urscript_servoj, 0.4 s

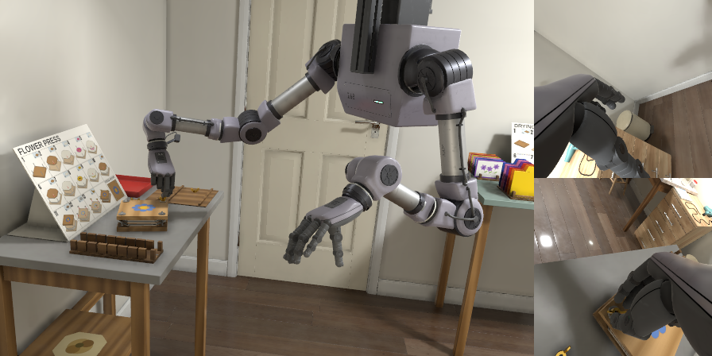R joints 35 26 60 46 -104 -102, 515 -449 90, 1 -20 -98, -7 98 -20, 14, tips 15 32 124, 22 62 126, 5 61 125, -11 40 66, -27 38 60. L joints -14 11 133 0 -69 0, 419 324 180, 23 18 -96, -97 9 -22, 96, tips 15 12 123, 26 -105 124, 5 -106 125, -16 -106 122, -40 -102 103. Torso joints 545. Base. Camera 943 1086 606, -45 -85 -28, -89 45 6
servoj([0.6174, 0.4585, 1.0517, 0.8098, -1.8232, -1.7737]) # right
rq_move(218) # right
set_thumb([0.015, 0.032, 0.124]) # right
set_index([0.022, 0.062, 0.126]) # right
set_middle([0.005, 0.061, 0.125]) # right
set_ring([-0.011, 0.040, 0.066]) # right
set_little([-0.027, 0.038, 0.060]) # right
servoj([-0.2476, 0.1936, 2.3289, -0.0057, -1.2033, -0.0008]) # left
rq_move(0) # left
set_thumb([0.015, 0.012, 0.123]) # left
set_index([0.026, -0.105, 0.124]) # left
set_middle([0.005, -0.106, 0.125]) # left
set_ring([-0.016, -0.106, 0.122]) # left
set_little([-0.040, -0.102, 0.103]) # left
set_torso([0.545])
set_base([0.000, 0.000, 0.0000])

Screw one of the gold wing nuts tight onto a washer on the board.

servoj([0.4541, 0.5030, 1.2441, 0.8622, -1.5605, -1.1463]) # right
rq_move(219) # right
set_index([0.022, 0.061, 0.126]) # right
set_ring([-0.011, 0.040, 0.067]) # right
set_little([-0.027, 0.037, 0.060]) # right
servoj([-0.2482, 0.1953, 2.3293, -0.0051, -1.2033, 0.0004]) # left
set_base([0.000, 0.000, 0.0002])
